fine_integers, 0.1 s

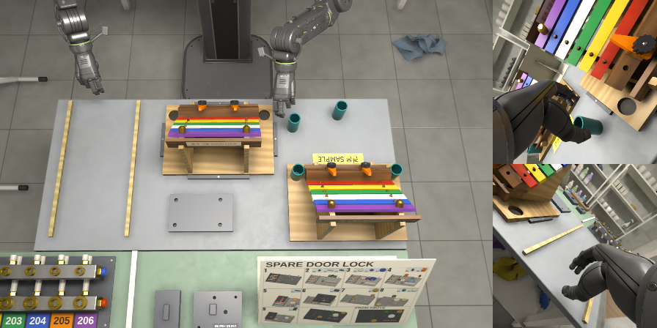R 449 -374 90, 10 0 -100, 98 20 10, 30, tips 13 18 104, 20 61 105, 5 61 106, -8 34 56, -18 33 50. L 533 195 113, 13 20 -97, -97 24 -8, 52, tips 12 -7 104, 20 -72 105, 5 -71 105, -8 -34 55, -18 -33 50. Base. Camera 1126 77 1246, -34 1 -94, 1 100 0
44938,-37396,9036,19445,23710,997,3039,1275,1777,10446,1966,6073,10519,492,6080,10551,-842,3357,5570,-1759,3279,4970,53323,19528,11274,-18053,22816,1152,5234,1214,-650,10418,1965,-7158,10536,517,-7130,10502,-816,-3411,5535,-1805,-3291,4988,0,0,0

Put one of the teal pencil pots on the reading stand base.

44930,-37374,9037,19450,23718,978,3027,1291,1790,10415,1962,5990,10518,490,6075,10549,-854,3333,5536,-1812,3282,4924,55494,22441,10499,-18001,23360,1963,5243,1175,-656,10415,1963,-7174,10536,514,-7146,10505,-818,-3411,5540,-1788,-3301,4991,8,3,0
